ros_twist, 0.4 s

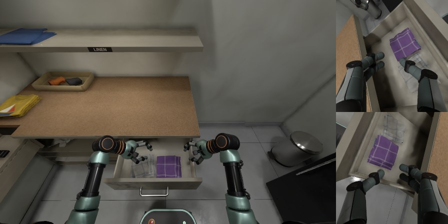R 418 -114 813, 17 52 -84, 85 35 39, 32, tips 0 -25 146, 12 24 146, -12 24 146. L 422 113 812, 17 -66 -74, -77 38 -52, 33, tips 0 25 145, 12 -24 146, -12 -24 146. Base. Head 0 48. Camera 131 0 1465, 67 0 -74, 0 -100 0

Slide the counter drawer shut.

right_twist: {linear: {x: -0.002, y: -0.033, z: 0.040}, angular: {x: 0.00, y: -0.07, z: -0.06}}
right_gripper: {position: 0.059}
right_thumb: {thumb_x: 0.000, thumb_y: -0.033, thumb_z: 0.000}
right_index: {index_x: 0.000, index_y: 0.032, index_z: 0.000}
right_middle: {middle_x: 0.000, middle_y: 0.030, middle_z: 0.000}
left_twist: {linear: {x: -0.095, y: 0.009, z: 0.031}, angular: {x: 0.13, y: -0.26, z: 0.00}}
left_gripper: {position: 0.028}
left_thumb: {thumb_x: 0.000, thumb_y: -0.003, thumb_z: 0.000}
left_index: {index_x: 0.000, index_y: 0.007, index_z: 0.000}
left_middle: {middle_x: 0.000, middle_y: 0.002, middle_z: 0.000}
cmd_vel: {linear: {x: 0.000, y: 0.000}, angular: {z: 0.000}}
head: {pan: 0.00, tilt: 0.00}
